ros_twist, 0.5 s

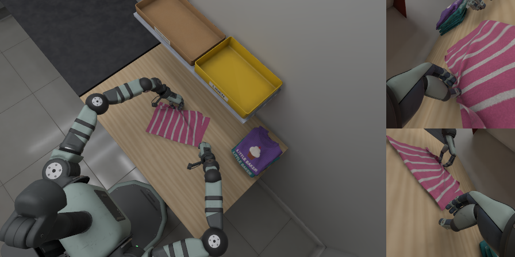R 571 -51 871, -7 13 -99, 71 70 5, 25, tips 13 21 105, 17 58 106, 3 58 105, -10 58 102. L 648 222 839, -6 -15 -99, -70 71 -6, 15, tips 13 -25 105, 18 -53 105, 4 -53 105, -10 -54 102. Base. Camera 331 -172 1963, 26 20 -95, 74 -67 6

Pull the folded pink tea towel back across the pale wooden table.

right_twist: {linear: {x: 0.000, y: 0.004, z: -0.001}, angular: {x: 0.00, y: 0.00, z: 0.00}}
right_gripper: {position: 0.025}
right_thumb: {thumb_x: 0.000, thumb_y: 0.000, thumb_z: 0.000}
right_index: {index_x: 0.000, index_y: 0.000, index_z: 0.000}
right_middle: {middle_x: 0.000, middle_y: 0.000, middle_z: 0.000}
right_ring: {ring_x: 0.000, ring_y: 0.000, ring_z: 0.000}
left_twist: {linear: {x: -0.024, y: 0.020, z: 0.056}, angular: {x: 0.00, y: 0.00, z: 0.00}}
left_gripper: {position: 0.015}
left_thumb: {thumb_x: 0.000, thumb_y: 0.000, thumb_z: 0.000}
left_index: {index_x: 0.000, index_y: 0.000, index_z: 0.000}
left_middle: {middle_x: 0.000, middle_y: 0.000, middle_z: 0.000}
left_ring: {ring_x: 0.000, ring_y: 0.000, ring_z: 0.000}
cmd_vel: {linear: {x: 0.000, y: 0.000}, angular: {z: 0.000}}
